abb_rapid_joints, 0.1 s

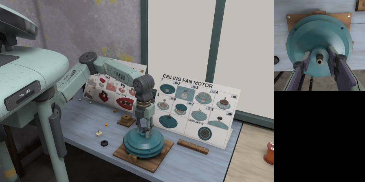R joints 2 106 83 117 73 88 -106, 420 -377 895, 0 0 -100, -24 -97 0, 40. Torso joints 618. Base. Camera -411 -629 1569, 84 28 -47, 31 -95 -2
MoveAbsJ [2.0,106.1,83.4,117.0,72.7,88.2,-105.6], vmax, fine, tool0;
g_MoveTo 40.2;
Set_torso [617.5];
Set_base [0.0,0.0,0.0];

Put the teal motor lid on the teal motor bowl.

MoveAbsJ [2.0,106.0,83.6,117.1,72.9,88.0,-105.6], vmax, fine, tool0;
g_MoveTo 0.8;
